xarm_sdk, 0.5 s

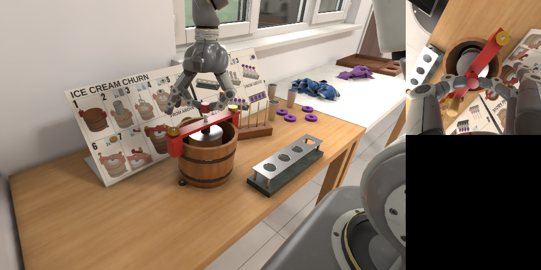R 540 -156 225, -4 7 -100, 85 53 0, 19, tips 0 -24 157, 30 95 176, 0 19 159, -30 95 177. Camera 102 248 503, 63 -57 -52, -67 -74 -1
arm.set_servo_cartesian([540.5, -156.1, 225.4, 179.8, -4.7, 121.7])
arm.set_gripper_position(108)
arm.move_thumb(0.0, -23.8, 157.4)
arm.move_index(30.3, 94.8, 176.4)
arm.move_middle(0.0, 18.9, 159.3)
arm.move_ring(-30.3, 94.8, 176.6)

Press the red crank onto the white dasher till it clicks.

arm.set_servo_cartesian([540.1, -157.3, 216.2, 180.0, -3.7, 121.7])
arm.set_gripper_position(24)
arm.move_thumb(0.0, -14.1, 152.7)
arm.move_index(30.3, 94.9, 175.9)
arm.move_middle(0.0, 2.4, 150.8)
arm.move_ring(-30.3, 95.6, 176.1)
